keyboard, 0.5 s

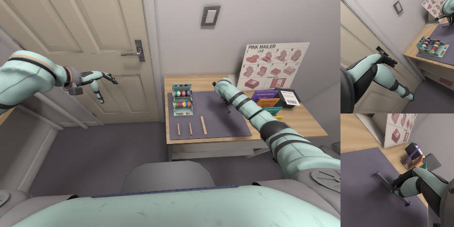R 364 587 448, 0 100 0, 99 0 17, 0, tips 13 35 104, 20 45 105, 5 45 105. L -243 335 317, 19 98 4, -30 10 -95, 81, tips 13 10 103, 18 -89 104, 3 -90 105. Base. Camera 1433, 0 84 53, 100 0 0

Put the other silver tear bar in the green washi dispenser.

R> a59 r24 s19 q21
